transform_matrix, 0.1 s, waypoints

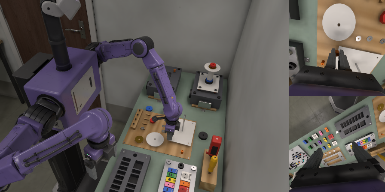R 369 -331 373, 0 0 -100, 29 96 0, 94. L 533 111 55, 1 0 -100, -1 100 0, 13. Base. Camera 628 -732 1092, -21 72 -66, 96 29 1
right matrix: -0.956 0.292 0.000 0.369 0.292 0.956 0.003 -0.331 0.001 0.003 -1.000 0.373; gripper: 0.094
left matrix: -1.000 -0.008 0.008 0.533 -0.008 1.000 -0.002 0.111 -0.008 -0.002 -1.000 0.055; gripper: 0.013
base: 0.000 0.000 0.000

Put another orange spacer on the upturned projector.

right matrix: -0.958 0.287 -0.001 0.369 0.287 0.958 0.000 -0.330 0.001 0.000 -1.000 0.373
left matrix: -1.000 0.001 0.001 0.498 0.001 1.000 0.000 0.176 -0.001 0.000 -1.000 0.083; gripper: 0.000
